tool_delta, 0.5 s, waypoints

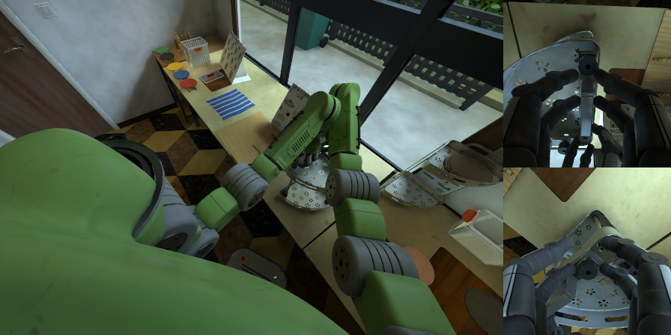R 292 585 474, 0 100 0, 99 0 -13, 31, tips 18 -24 147, 18 23 147, -18 23 146, -18 -23 147. L 199 564 391, 1 100 0, -58 0 82, 15, tips 18 14 146, 18 -17 146, -18 -15 147, -18 16 147. Base. Camera 902, 0 85 53, 100 0 0

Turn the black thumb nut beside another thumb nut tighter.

R500500500500500501487t500509500i500493500m500495500r500502500 L500500500500500500490t500497500i500504500m500505500r500496499 B500500500
